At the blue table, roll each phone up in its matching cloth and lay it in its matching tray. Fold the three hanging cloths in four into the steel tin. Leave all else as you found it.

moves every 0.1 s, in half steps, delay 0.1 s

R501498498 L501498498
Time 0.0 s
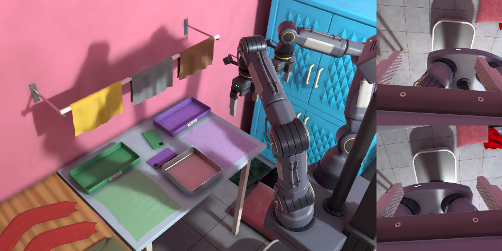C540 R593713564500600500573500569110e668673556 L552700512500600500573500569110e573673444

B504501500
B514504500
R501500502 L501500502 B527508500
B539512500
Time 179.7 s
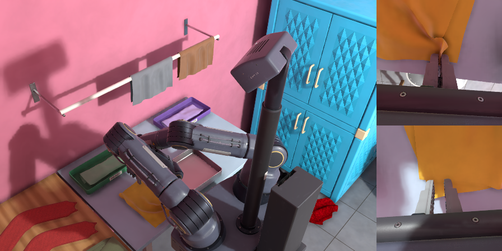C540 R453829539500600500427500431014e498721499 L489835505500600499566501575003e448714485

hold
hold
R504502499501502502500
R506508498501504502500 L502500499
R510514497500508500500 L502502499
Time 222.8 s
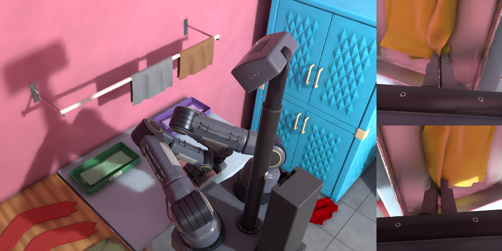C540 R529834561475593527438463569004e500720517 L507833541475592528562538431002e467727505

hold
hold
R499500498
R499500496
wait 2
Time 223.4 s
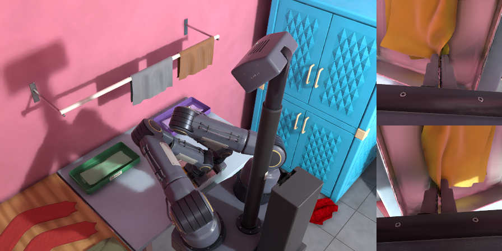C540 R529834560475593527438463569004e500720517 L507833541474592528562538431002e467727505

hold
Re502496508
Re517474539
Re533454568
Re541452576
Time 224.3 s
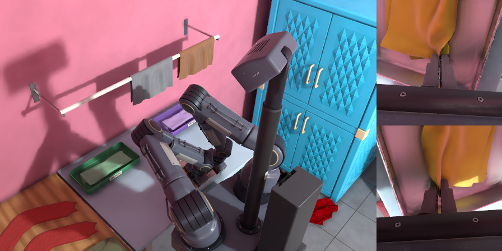C540 R529834560475593527438463569004e514707540 L507833541474592528562538431002e467727505

Re551482561
R500498500e534492536
Re511496511
hold
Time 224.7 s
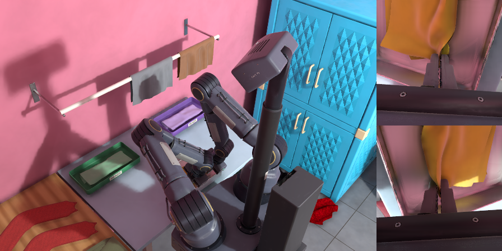C540 R529834560475593527438463569004e521704549 L507833541474592528562538431002e467727505

hold
R500494500 L500498500498500499500
R498488501499500498500 L498492501495500497500
R497480503497500497500 L495482503495500495500
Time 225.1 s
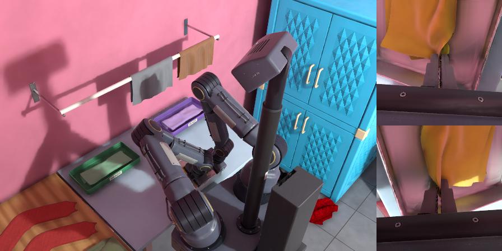C540 R529833561475593527438463569004e522703548 L507833541475593527562537431002e467726505

R495470503495500495500 L493472504494500493500
R495462503494500491500 L495462503492500492500
R497456503491500490500 L497456503490500492500
R498452501490500492500 L498454501490500492500
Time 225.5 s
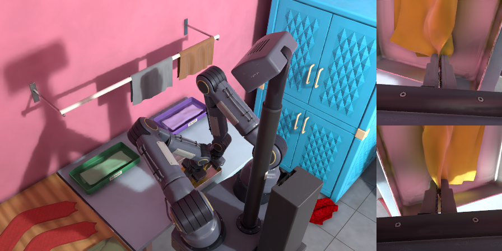C540 R528826562480595523436470571004e529691546 L506826542480596522564530429002e463720501

R500450500490500492500 L500450500489500490500
R501448498489500490500 L501448498489500489500e475480476
R502444493489500489500 L503444495489500489500e477480475
R508444490489500489500 L506444490489500490500e482482478
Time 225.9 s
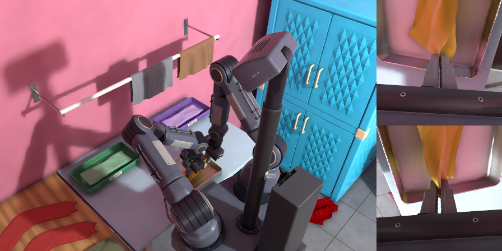C540 R528815562486598515435480573004e543679543 L506815542488598514566519427002e459715496

R509444487489500490500 L510444489489500490500
R513448486489500490500 L511448487489500490500
R516452483491500490500 L514452482490500492500
R522452475492500492500 L522452475492500492500
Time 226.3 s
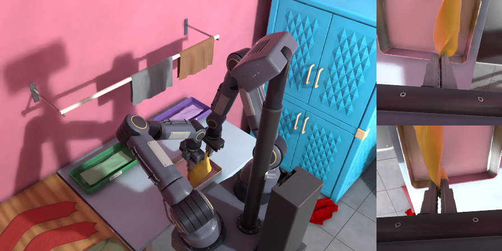C540 R530803559494600507433491574004e556670539 L508804540495600506567508426002e456710492

R529456468492500494500 L529456468492500494500
R533466462492500494500 L533466462492500494500
R535480460492502492500 L535478462492500494500e499496498
R537492459494500493500 L537492459492500494500e501504502
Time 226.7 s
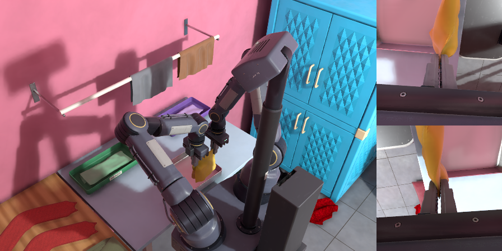C540 R536795552499600501433498574004e566665534 L514795533499600500567501426002e457707490

R537504459494500493500e505496488 L537502459494500493500e503506505
R535510460494500493500e495498495 L535510462495500495500
R530514465495500495500e488502503 L530514465495500495500
R524518475495500495500 L524518473495500495500
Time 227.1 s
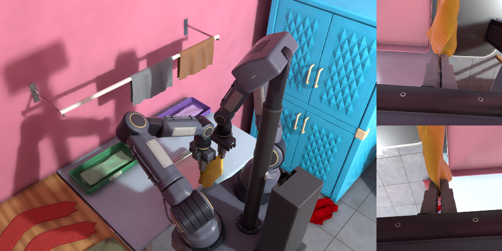C540 R544796544503600497433504574004e566665532 L522796525503600496567495426002e458708492

R516522483495500495500 L516522483495500495500
R509528487495500497500 L511528487495500495500
R506528492497500497500 L506528492497500497500
R505520495 L503520495
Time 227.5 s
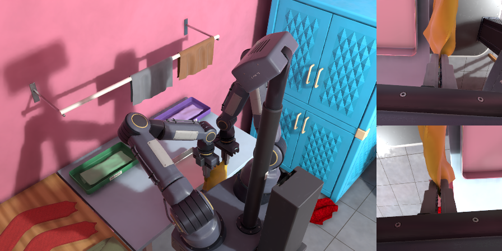C540 R547802541506600493434509574004e560668537 L525802522507599492566489426002e458712494

R501514496 L501512496499500498500
R501506498498500501500 L501506496
hold
hold
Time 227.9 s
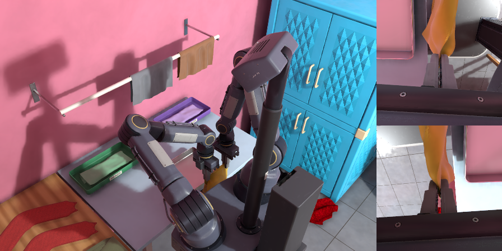C540 R547805541507600493434510574004e558670539 L525804521508599491566488426002e458713494

hold
hold
hold
hold
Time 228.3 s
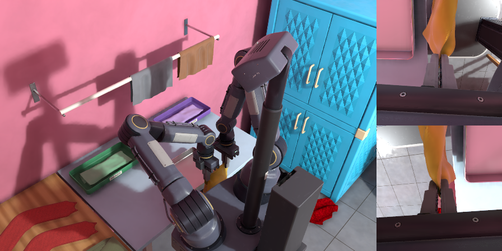C540 R547805541507600493434510574004e558670539 L525804521508599491566488426002e458713494

L499498498
hold
L499500496
hold
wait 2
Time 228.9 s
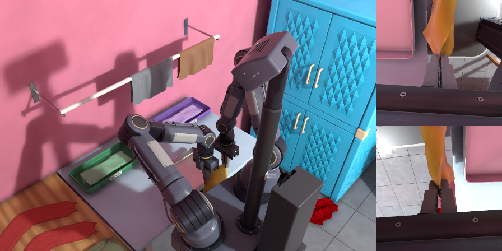C540 R547805541507600493434510574004e558670539 L525804521508599491566488426002e458713494

hold
hold
hold
hold
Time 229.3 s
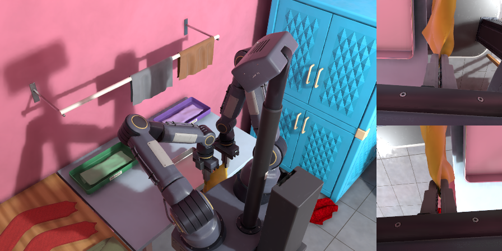C540 R547805541507600493434510574004e558670539 L525804521508599491566489426002e458713494

hold
hold
hold
hold
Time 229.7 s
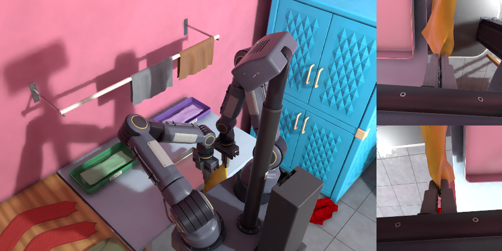C540 R547805541507600493434510574004e558670539 L525804521508599491566489426002e458713494

R498500501 L498500501
R493504504499500498500 L493502506
R488508509 L489508511
R484510517499500498500 L484512517
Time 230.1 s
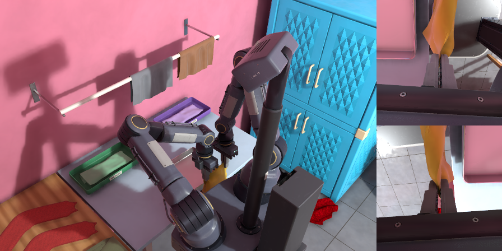C540 R546806542507599492434511574004e556671540 L523805523508599491566488426002e457714494

R479512522498500499500 L479514522498500499500
R474516526497500497500 L476516525e485528500
R472518528497500497500 L474518528497498497500
R472518528497500497500 L472518528
